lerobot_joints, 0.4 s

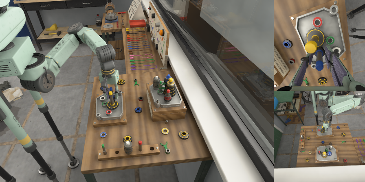R joints -65 102 74 133 70 93 40, 556 -22 86, 0 0 -100, -94 34 0, 35. Torso joints 618. Base. Camera 602 -745 708, 9 76 -65, 99 -15 -3
{"j1.pos": -65.3, "j2.pos": 102.5, "j3.pos": 74.4, "j4.pos": 133.2, "j5.pos": 70.2, "j6.pos": 92.6, "j7.pos": 40.1, "grip.pos": 29, "t1.pos": 618.5, "forward.pos": 0.0, "left.pos": 0.0, "turn_left.pos": 0.0}

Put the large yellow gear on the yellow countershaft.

{"j1.pos": -65.4, "j2.pos": 103.2, "j3.pos": 72.8, "j4.pos": 132.6, "j5.pos": 68.7, "j6.pos": 93.4, "j7.pos": 40.3, "grip.pos": 31, "t1.pos": 618.6, "forward.pos": -0.1, "left.pos": 0.0, "turn_left.pos": 0.0}
